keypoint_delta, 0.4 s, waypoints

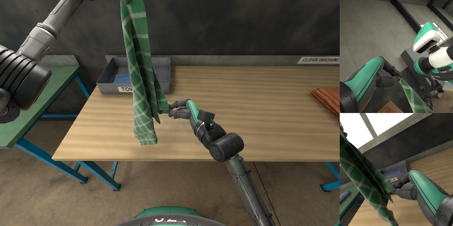R -8 336 312, -85 41 33, 30 -16 94, 0, tips 16 44 125, 23 51 126, 8 51 126, -13 47 121, -28 49 110. L -85 43 346, 59 53 -60, -40 85 36, 0, tips 14 -47 124, 22 -51 126, 6 -49 125, -13 -47 122, -27 -49 109. Base. Head 0 45. Camera 569, 0 74 67, 100 0 0

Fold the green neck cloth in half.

R516482515509517498512515507t505540478i495475487m496487492r500500500l500501500 L487502516510507518514508521t506466479i496523489m499509495r500500500l499499501 B500500500
